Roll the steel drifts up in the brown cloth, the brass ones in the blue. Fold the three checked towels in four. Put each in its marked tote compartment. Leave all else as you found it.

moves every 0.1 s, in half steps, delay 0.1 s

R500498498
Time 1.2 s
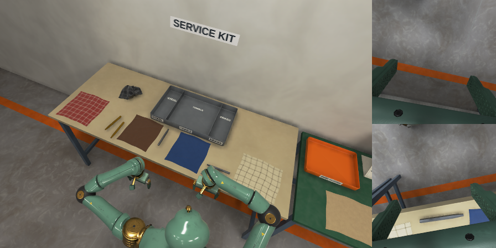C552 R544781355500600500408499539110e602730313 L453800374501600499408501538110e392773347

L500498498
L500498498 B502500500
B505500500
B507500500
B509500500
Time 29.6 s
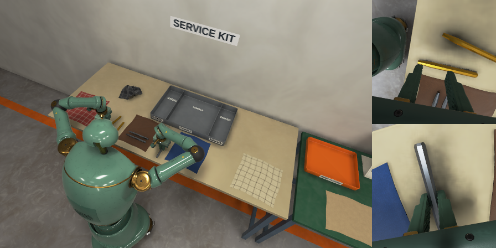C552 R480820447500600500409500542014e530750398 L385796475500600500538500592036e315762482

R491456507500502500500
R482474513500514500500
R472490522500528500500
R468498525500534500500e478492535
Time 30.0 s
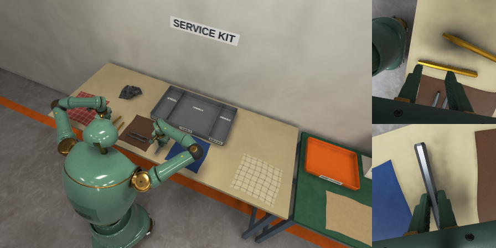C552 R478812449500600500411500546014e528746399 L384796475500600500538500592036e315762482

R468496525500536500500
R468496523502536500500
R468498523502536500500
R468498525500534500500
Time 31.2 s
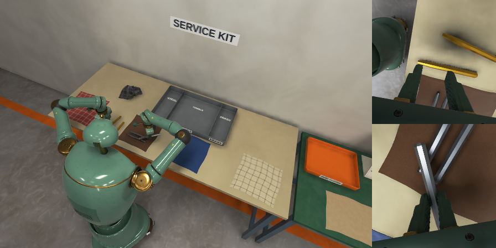C552 R456811466500600500473500596014e512746421 L384796475500600500538500592036e315762483

R468496525502534500500
R468498523500534500500
R468498523500534500500
R466498523502536500500
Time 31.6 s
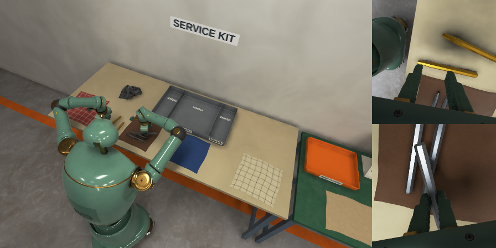C552 R449811471500600500499500600014e505747427 L384796475500600500538500592036e315762483

R466496525502536500500
R468496525502534500500
R468500523500534500500
R471514518500528500500
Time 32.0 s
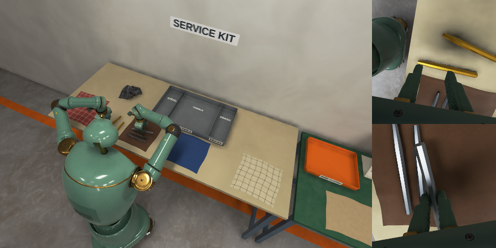C552 R442811477500600500526500597014e497748432 L384796475500600500538500592036e315762483

R476528510502520500500
R487520504502510500500
hold
R500498500
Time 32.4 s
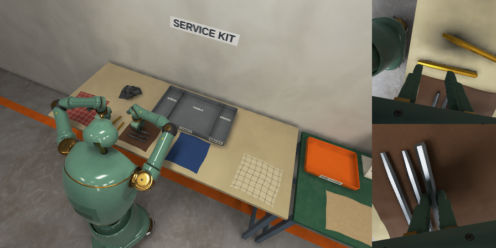C552 R437815480500600500541500591014e493751435 L384796475500600500538500592036e315762483

hold
R500500498
R500508498
R500518498
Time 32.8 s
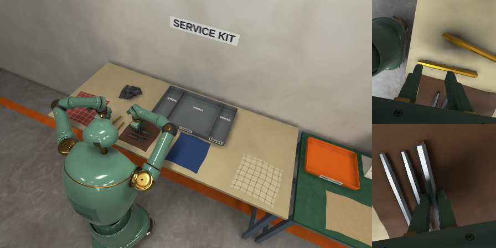C552 R437816480500600500541500591014e493751435 L384796475500600500538500592036e315762482

R500522498
R500520498500500500510
R498512498500500500508
R498504498
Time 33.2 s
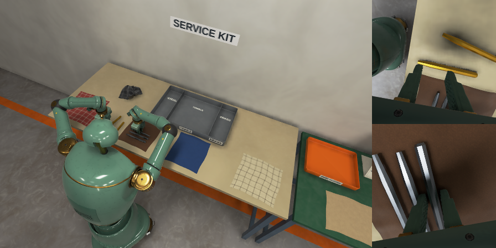C552 R437820480500600500541500591024e493754436 L384796475500600500538500592036e315762482

hold
hold
hold
R500482498
R502466498
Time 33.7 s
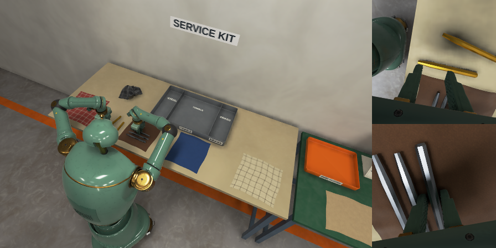C552 R437820480500600500541500591022e493754436 L384796475500600500538500592036e315762482

R502460498
R503464492500500500503 L503502496500500500497
R514476460 L520516489
R530488426 L538530480500502500500
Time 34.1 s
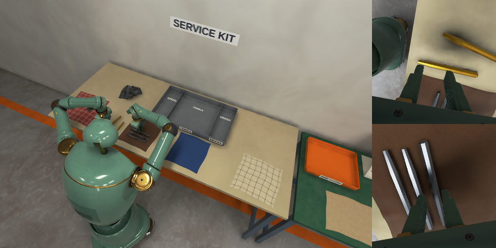C552 R438813478500600500541500591025e493750435 L385796475500600500538500592033e316762483

R538492411 L547536473
R539494407498500500504 L549536473500502500495
R537494407 L546536475500504500500
R534496410 L546538475
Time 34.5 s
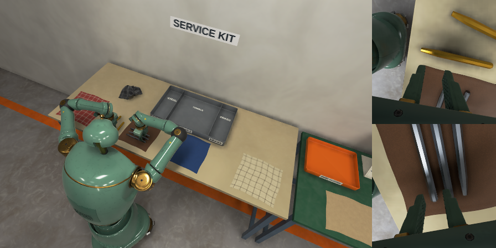C552 R446811460500600500541500591029e507747426 L395805470500600500540500592028e326765487

R522514426 L548548475500502498500
R508532447 L548556479
R502526472 L528540488
L509512495
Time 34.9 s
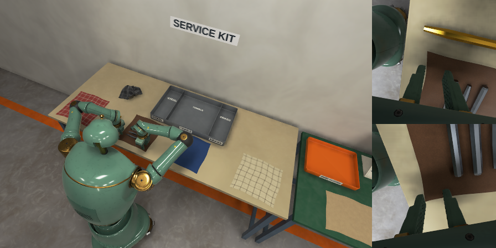C552 R450815446500600500541500591029e515749419 L405815465499600500541500591028e338771491

hold
hold
hold
hold
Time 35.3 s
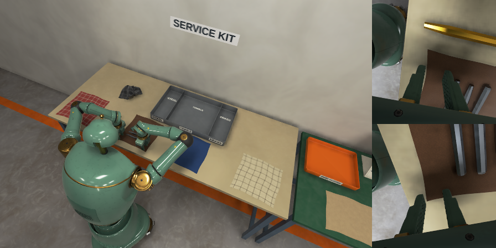C552 R450816445500600500541500591029e516749419 L406816465500600500541500591028e339772491

R498500498
hold
L500500500
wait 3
R502508502 L499508504
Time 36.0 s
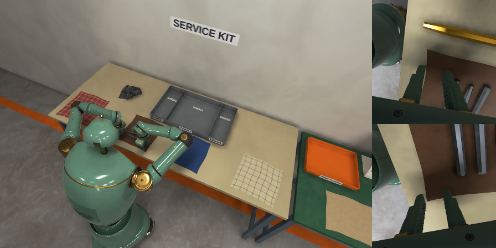C552 R450816445500600500541500591029e515750419 L406816465500600500541500591028e339773491

R503518505 L499516508
R503522505 L499520508
R502520502 L499520508e500526498
R502512502 L499514504
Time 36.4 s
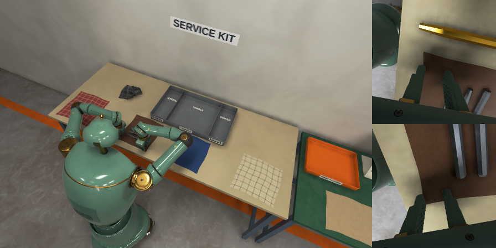C552 R450819446500600500541500591029e516751419 L406819467500600500541500591028e338775491

R500508500 L500508500
R500506498 L500506498
R500506498 L500506498
hold
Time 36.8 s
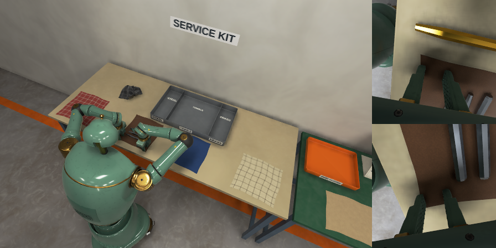C552 R451821447500600500541500591029e516753420 L406821467500600500541500591028e338778491

hold
R500504500500500500494 L500502502500500500494
R502502502500500500490 L499502504500500500490
L501502504
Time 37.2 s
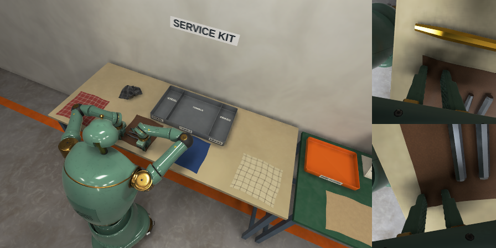C552 R451821447500600500541500591019e516753420 L406822467500600500541500591018e338779491

R502502502500500500495 L501502504500500500495
R502502502
R502502502500500500496 L501502504500500500496
R501502504
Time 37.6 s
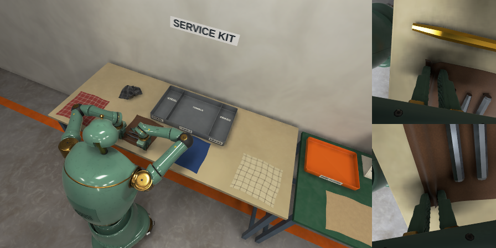C552 R451821448500600500541500591009e516753420 L406822468500600500541500591009e338779491

R501502504500500500497 L501502504500500500497
R502502502
R502502502 L502504502
R504502503 L501504504
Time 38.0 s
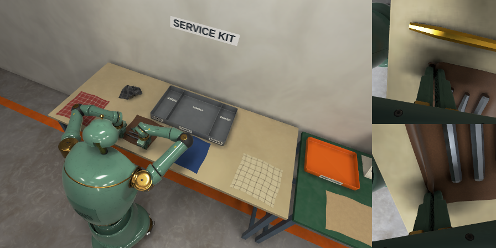C552 R451821448500600501541500591004e516753420 L406821469500600500541500591005e338779491

R504502503
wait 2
R500502500
hold
L500502502
R503492505 L501494504
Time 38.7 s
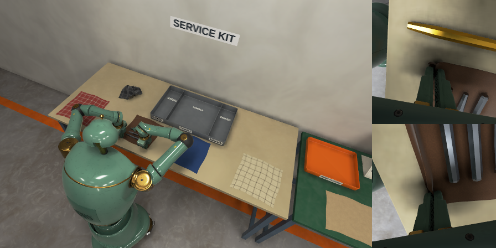C552 R452821449500600501541499591004e516753420 L406822469500600500541500591005e338779491

R505482509 L501486506
R505478509 L501480506
R505476509498500500500 L501478508500500500495
R506480511493500503500 L502480511495500503500
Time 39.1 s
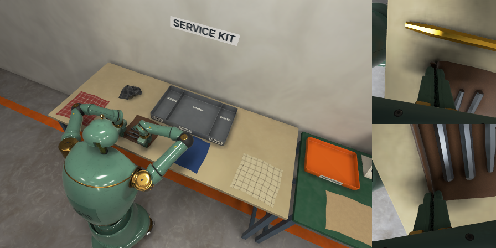C552 R452818450500600500541500591003e516751419 L407819470500600499541500591003e338777491

R506484515487502504500 L504484513489500506500
R508484515485502506500 L506484515485500506500
R506484513485500506500 L504484515485500506500
R506488515485500506500 L506488515487500506500
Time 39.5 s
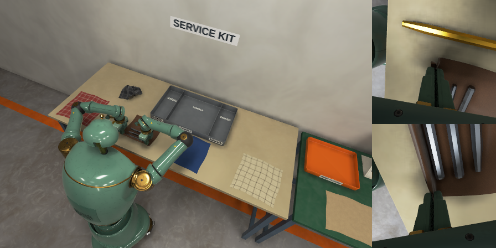C552 R454814454497600492541508591003e515750419 L408815473497600492541508591002e339774491

R507494517485500506495 L507492517487500506500
R509496518487500506500 L507496519485500506500
R507494517487500506500 L505496517485500506500
R507498517485500504500 L505498517487500506500
